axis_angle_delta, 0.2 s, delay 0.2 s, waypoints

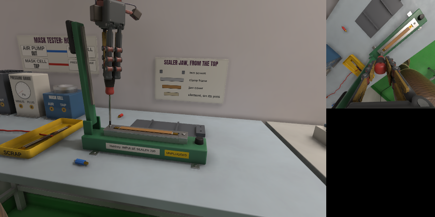R 501 -176 251, 3 7 -100, -80 -60 -6, 31. Base. Camera -34 -313 296, 96 -4 -29, -4 -100 3

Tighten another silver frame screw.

position: 0.2 -0.1 -0.4; rotation: 0.02 0.07 -1.00 53.3; gripper: 0.0
base: 0.0 -0.1 0.0
